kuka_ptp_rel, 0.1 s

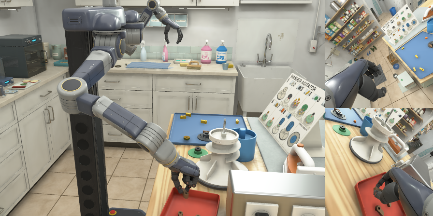R joints 96 67 -97 63 109 -57 -71, 389 -540 66, 0 1 -100, 89 45 0, 0, tips 15 36 124, 16 57 125, 7 45 63, -10 43 56, -22 41 51. L joints 104 73 -35 116 94 -109 5, 281 420 406, 0 0 -100, -100 0 0, 40, tips 15 -19 124, 21 -74 125, 4 -75 125, -12 -75 122, -27 -77 109. Torso joints 746. Base. Camera 406 -1359 635, -10 94 -34, 99 10 0

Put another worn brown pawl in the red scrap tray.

R: PTP_REL {A1 -0.74, A2 -1.49, A3 0.28, A4 -2.34, A5 0.08, A6 0.01, A7 -2.51}
R: GRIP(0.5)
R: SET_thumb({thumb_x -1.1, thumb_y -3.2, thumb_z 0.0})
R: SET_index({index_x -0.9, index_y 1.3, index_z 0.8})
L: PTP_REL {A1 0.08, A2 -0.21, A3 -0.08, A4 0.13, A5 -0.11, A6 0.03, A7 -0.10}
L: GRIP(40.2)
SET_torso({t1 1.0})
